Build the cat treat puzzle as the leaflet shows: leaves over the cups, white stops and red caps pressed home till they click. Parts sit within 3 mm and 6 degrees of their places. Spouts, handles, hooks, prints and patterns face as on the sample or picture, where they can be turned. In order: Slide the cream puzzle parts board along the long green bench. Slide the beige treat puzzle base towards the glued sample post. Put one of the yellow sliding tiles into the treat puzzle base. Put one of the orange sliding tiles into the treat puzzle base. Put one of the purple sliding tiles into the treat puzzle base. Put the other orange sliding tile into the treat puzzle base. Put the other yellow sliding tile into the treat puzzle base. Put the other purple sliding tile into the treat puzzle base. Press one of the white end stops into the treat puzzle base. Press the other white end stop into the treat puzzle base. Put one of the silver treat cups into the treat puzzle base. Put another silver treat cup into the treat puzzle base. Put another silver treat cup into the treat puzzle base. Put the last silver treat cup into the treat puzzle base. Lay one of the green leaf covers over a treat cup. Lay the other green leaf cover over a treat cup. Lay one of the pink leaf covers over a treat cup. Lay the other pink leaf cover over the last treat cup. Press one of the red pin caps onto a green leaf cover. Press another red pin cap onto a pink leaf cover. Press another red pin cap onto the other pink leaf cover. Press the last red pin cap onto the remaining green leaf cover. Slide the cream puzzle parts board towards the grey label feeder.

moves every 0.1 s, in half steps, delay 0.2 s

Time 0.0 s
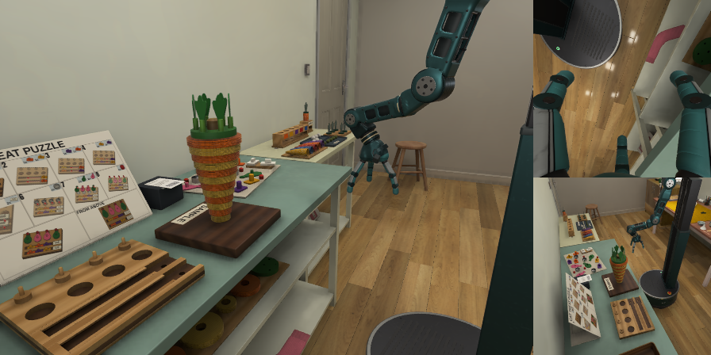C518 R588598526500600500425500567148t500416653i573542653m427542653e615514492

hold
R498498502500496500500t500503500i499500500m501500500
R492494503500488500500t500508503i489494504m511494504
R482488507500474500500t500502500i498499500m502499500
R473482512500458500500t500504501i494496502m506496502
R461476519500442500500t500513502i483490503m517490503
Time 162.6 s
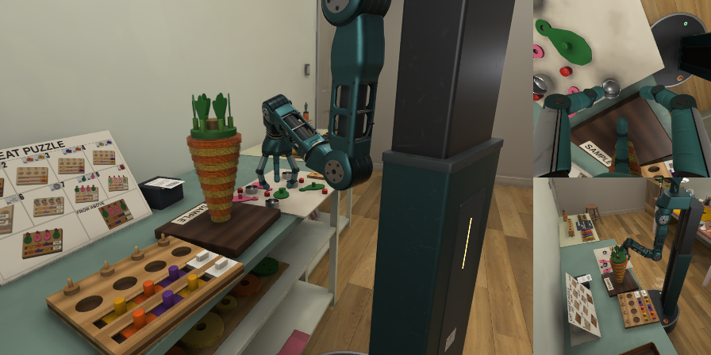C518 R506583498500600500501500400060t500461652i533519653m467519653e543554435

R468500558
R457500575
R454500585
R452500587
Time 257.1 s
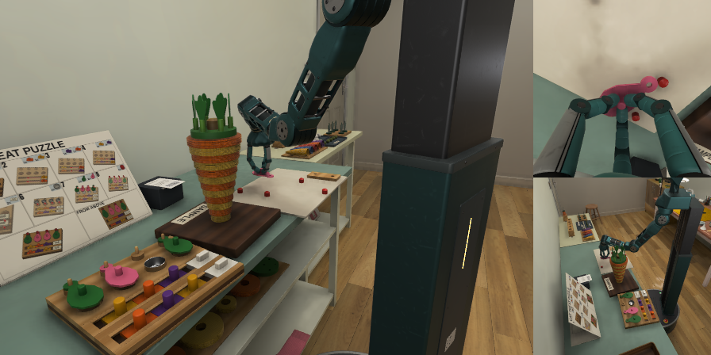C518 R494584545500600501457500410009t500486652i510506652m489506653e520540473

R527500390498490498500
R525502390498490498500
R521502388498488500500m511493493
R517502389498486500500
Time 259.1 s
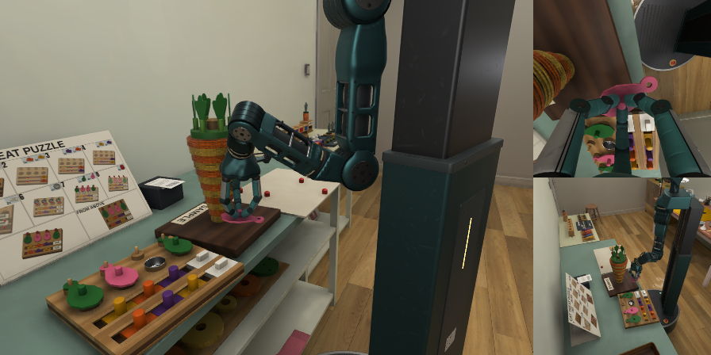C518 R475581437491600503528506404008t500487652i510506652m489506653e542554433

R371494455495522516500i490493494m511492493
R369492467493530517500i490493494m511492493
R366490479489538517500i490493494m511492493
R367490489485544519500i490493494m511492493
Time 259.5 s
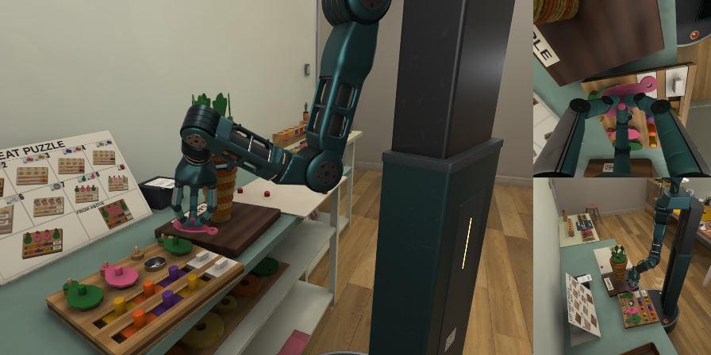C518 R448580427480598503514506401008t500487652i510506652m489506653e520550426

R365490497479552519500i490493494m511492493
R370490499473560520500i490493494m511492494
R380490500467568518500i490493494m511492494
R392492499461574519500i490493494m510492493
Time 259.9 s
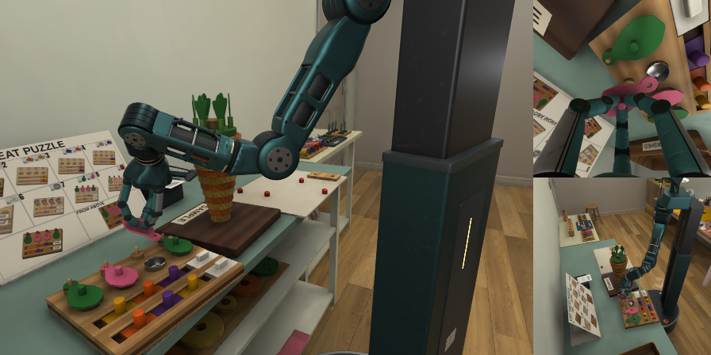C518 R420578425468595499478492403008t500487652i510506652m489506653e497539423

R412494496459580515500i490493494m511492493
R433496492457586509500i490493494m511492493
R459500493458588501500i490493494m510492494
R479506491462588495500i490493494m510492494
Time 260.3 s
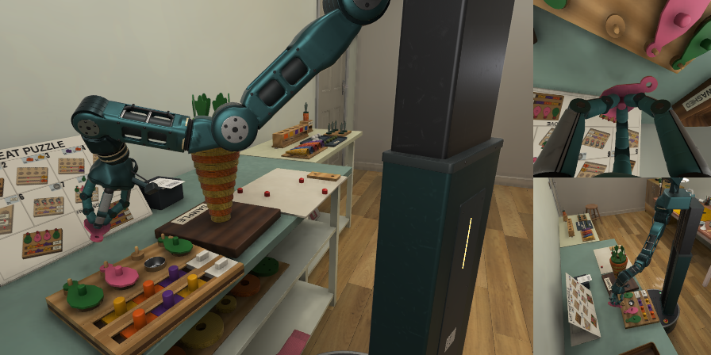C518 R400576423457590494433464435008t500487652i510506652m489506652e479523425

R499510490465588488500i490493494m510492493
R513512489467590482500i490493494m510492493
R523510488469590480500i490493494m510492493
R527506484471590480500i490493494m510492494
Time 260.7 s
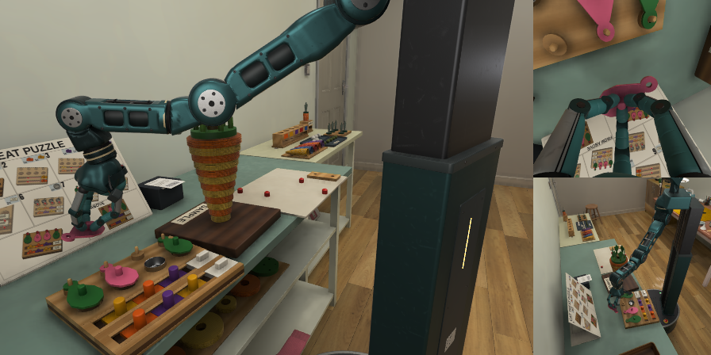C518 R399578421461592498408461499008t500487652i510506652m489506652e471513428

R531504480473590480500i490493494m510492494
R536502475475586480500i490493494m510492494
R546504475478580477500i490493494m510491494
R559508478480574475500i490493494m510491494
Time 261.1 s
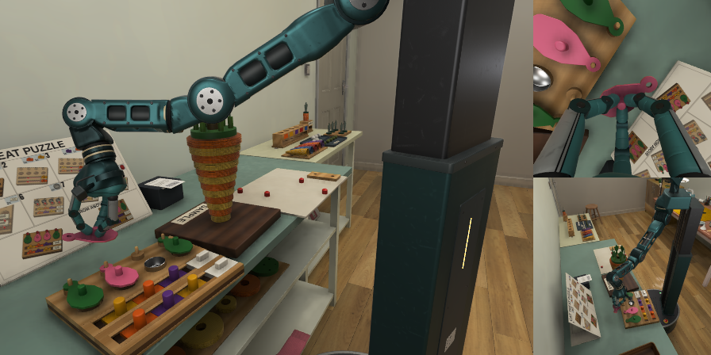C518 R406579417474597500423479561008t500487652i510506652m489506652e473516431

R569510483486568475500i490493494m510491494
R578510491492564474500i490493494m510491494
R578508497496562476500i490493494m510491494
R570508501499564482500i490493494m510491493
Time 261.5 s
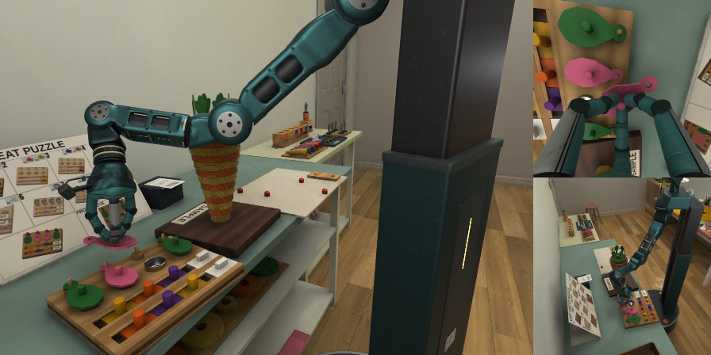C518 R420581414491600499461497592008t500487652i510506652m489506652e484529432

R552508504499564490500i490493494m510491493
R536510506500560496500i490493494m510491493
R520512505500544498500i490493494m510491494
R510516501500526498500i490493494m510491494
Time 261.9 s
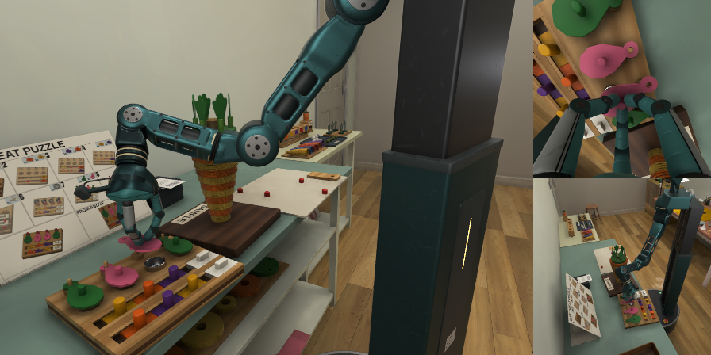C518 R431583414499600500504500600008t500487652i510506652m489506652e497540433

R504512502500510500500i490493494m510491494
Ri490493494m510491494
R500500500i490493494m510491493
Ri490493494m510491493
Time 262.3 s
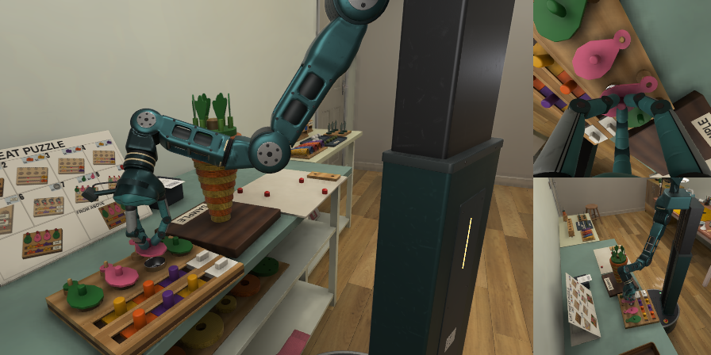C518 R433585415500600500516500599008t500487652i510506652m489506653e500542433

Ri490493494m510491493
R500508500i490493494m510491494
R500516498i490493494m510491494
R502518498i490493494m510491494
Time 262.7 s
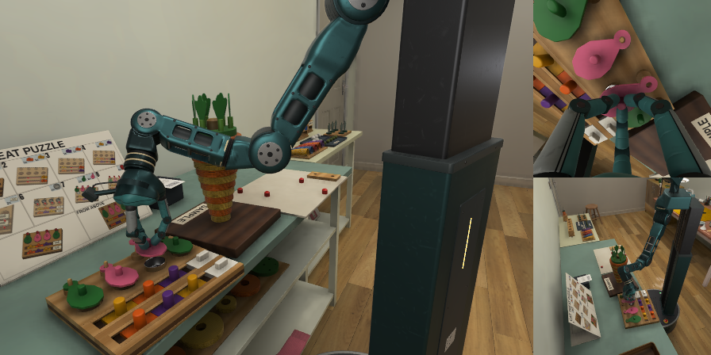C518 R433586414500600500516500599008t500487652i510506652m489506652e500542433

R502514500i490493494m510491493
R500508502i490493494m510491493
R498504504i490493494m510491493
R496500502i490493494m510491494
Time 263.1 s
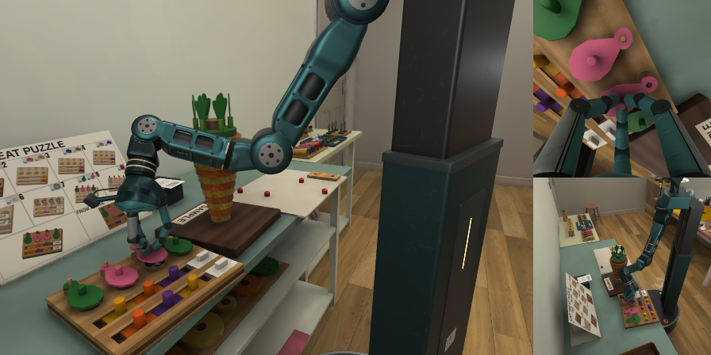C518 R433589414500600500516500599008t500487652i510506652m489506652e501542433

R496500498i490493494m510491494
R498504498i491493494m510491494
R502510500i491493494m510491494
R502516500i491493494m510491493
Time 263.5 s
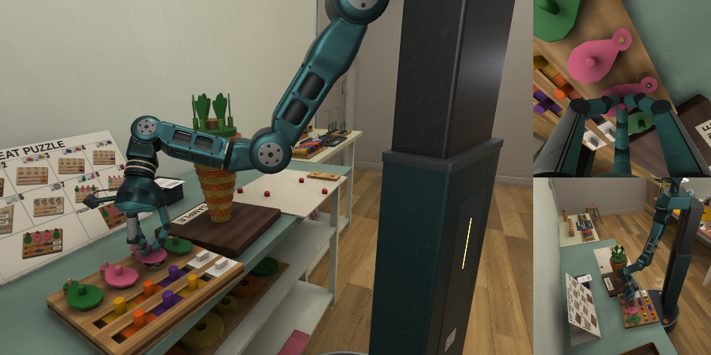C518 R433589414500600500516500599008t500487652i510506652m489506652e500542433

R500518500i491493494m510491493
Ri491493495m510491494
Ri491493494m510491494
Ri491493495m510491494
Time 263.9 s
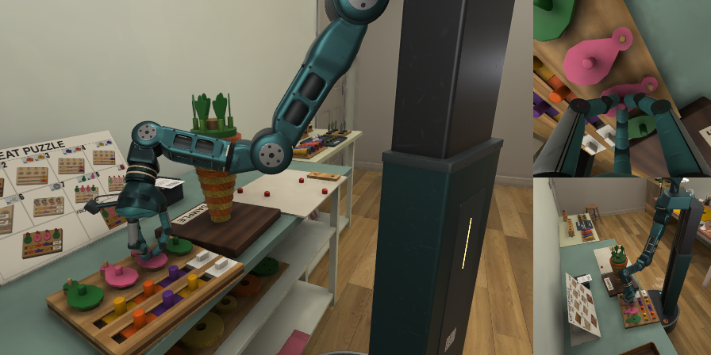C518 R433592414500600500516500599008t500487652i510506652m489506652e501542433

Ri491493495m510491494
Rt500507497i493494496m507493495
R500502500t500502499i498498499m503498499
Rt500499500i501500500m499500500
R500500500t500499500i501501500m499501500
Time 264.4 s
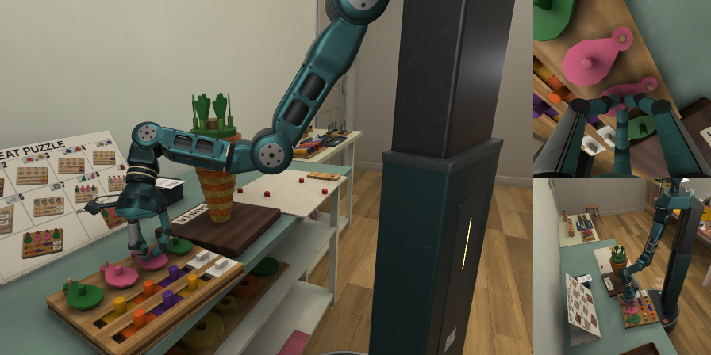C518 R433592414500600500516500599009t500486652i511506652m489506653e501542433

R500494500t500498500i502501500m498501500
R500484500t500498500m498501500
R498472500500496500500t500495500i505503500m494503500
R492460499500482500500t500489500i510506500m490506500
R484454497500464500500i510506500
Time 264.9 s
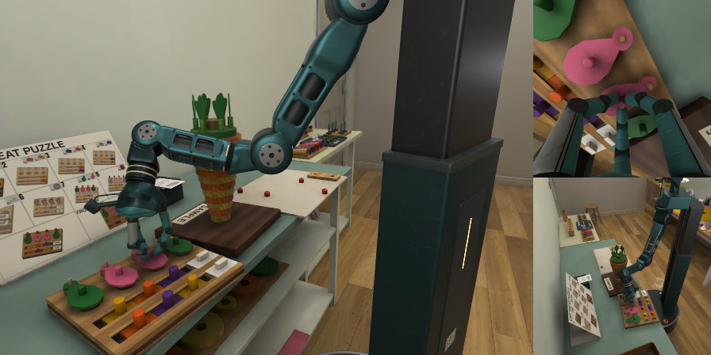C518 R433590414500600500515500599015t500483652i513507653m487508653e501542433

R472468494500446502500
R459484489500434504500m497502500
R443492486501432512500
R429490487501436520500
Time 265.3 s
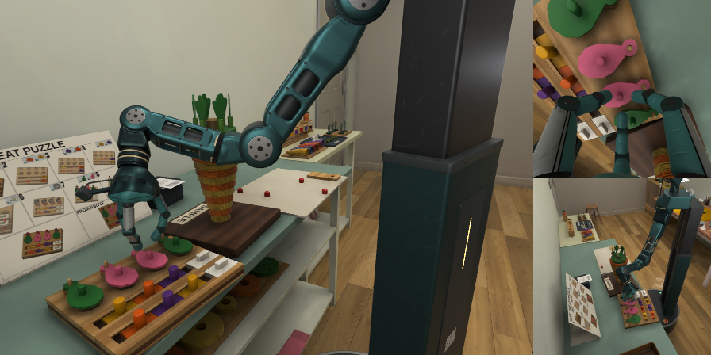C518 R428583413499600500486500599036t500473652i523513653m477513653e490535432

R427488491504436526500
R433488494508432526500
R444492500514426525500
R452494503518422525500
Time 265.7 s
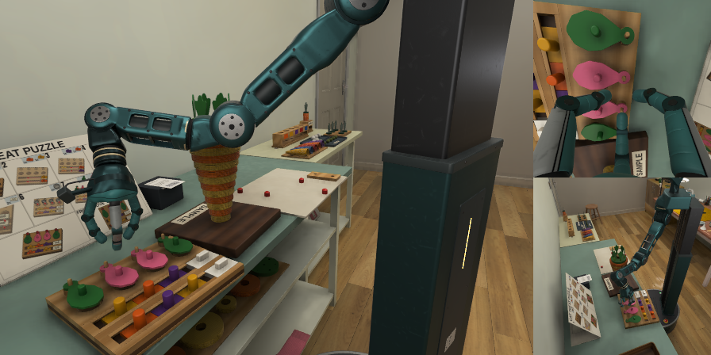C518 R414581411485599499443492582038t500473652i524514653m476514653e477522430

R464498506521418521500
R473500510523412518500
R479498511525408516500
R483496511527404514500
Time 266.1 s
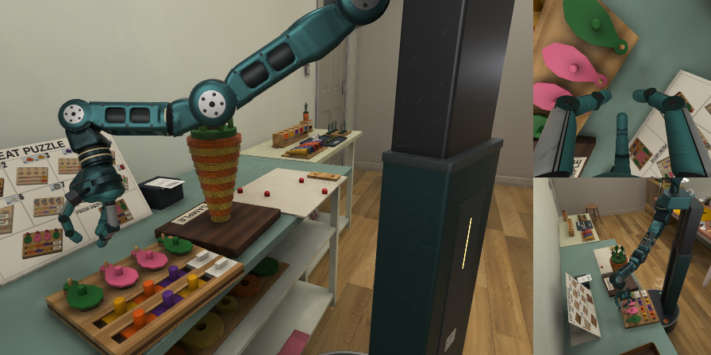C518 R404580412470595498411473536038t500473652i524514653m476514653e471512426

R487492509529404514500
R493490511531404514500
R507492514533406508500
R523496514536408502500
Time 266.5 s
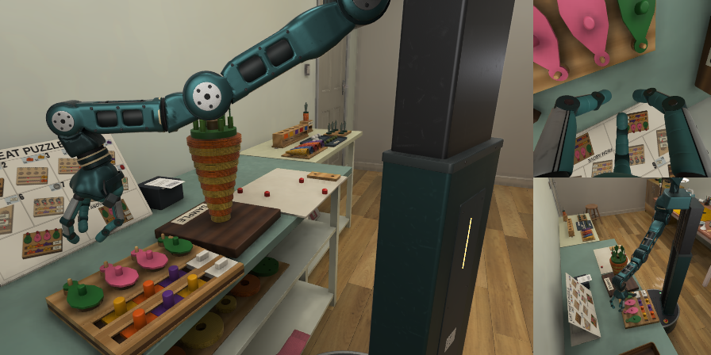C518 R401579414463593493413463468038t500473652i524514653m476514653e473514422

R545500515538412495500
R567504516537416489500
R589508516535420486500
R607508515531426484500
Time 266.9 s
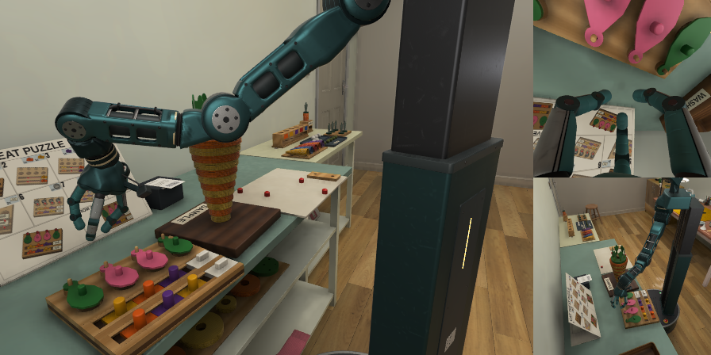C518 R407578417468594494453478414038t500473652i524514653m476514653e484528420

R625510514525434484500
R633508515519442485500
R640508521513450487500
R638508527509458487500
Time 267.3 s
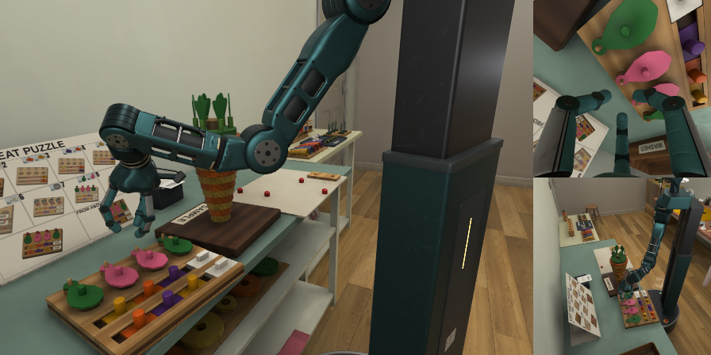C518 R430579421479598500500500400038t500473652i524514653m476514653e506544422

R633508535507466487500
R627506542505476488500
R622506552501488490500
R616506562499498490500
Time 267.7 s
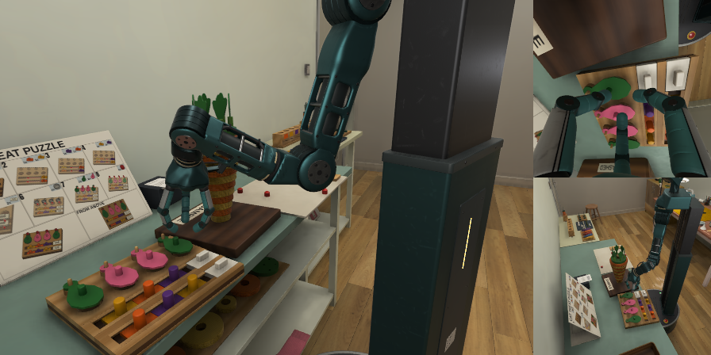C518 R458581427487599502529506404038t500473652i524514653m476514653e530553429

R609506573499508488500
R602506581497518488500
R590506586497526488500
R578504591497532490500
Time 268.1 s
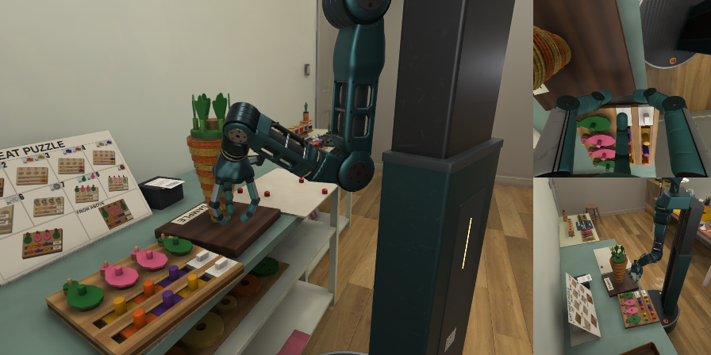C518 R482582440494600501529503404038t500473652i524514653m476514653e551554435

R557502598500536494500
R539502606500536498500
R525502611502532498500
R518500613502528500500
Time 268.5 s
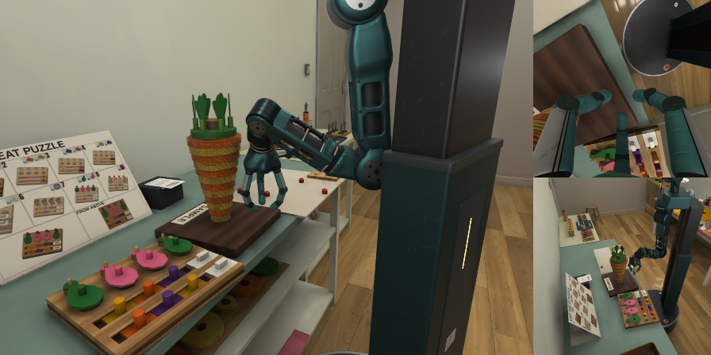C518 R497582460500600499506499400038t500473652i524514653m476514653e557553430

R508500616502524500500
R504500616502520500500
R498500616502516500500
R492500617502514500500
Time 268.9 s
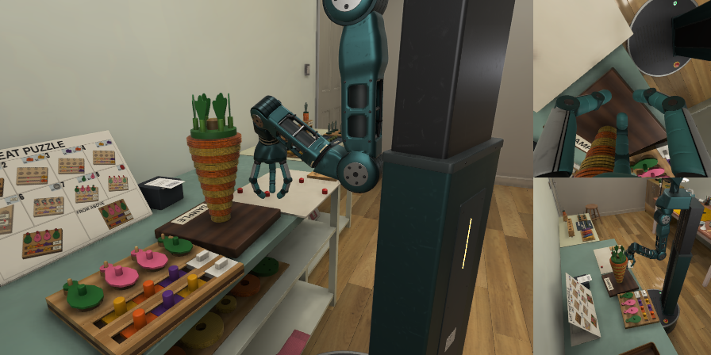C518 R501583483500600499487499401038t500473652i524514653m476514653e546554433

R488500617502510500500
R484500617502508500500
R484504613502506500500
R483514607502506500500
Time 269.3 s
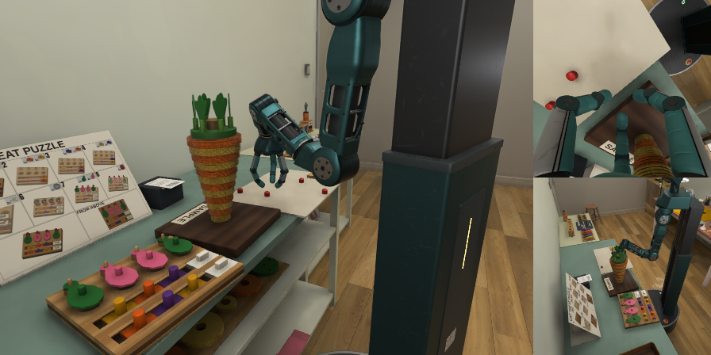C518 R500583506500600499479499402038t500473652i524514653m476514653e534552446

R486538583
R488558557502504500500
R492556529
R495538510
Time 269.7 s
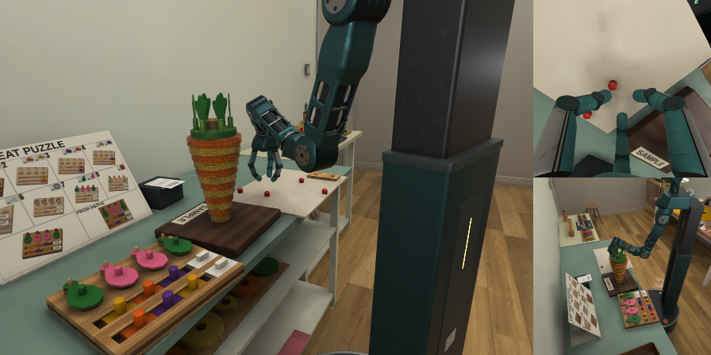C518 R497588526500600499475499403038t500473652i524514653m476514653e528549457

R498520502
hold
hold
hold
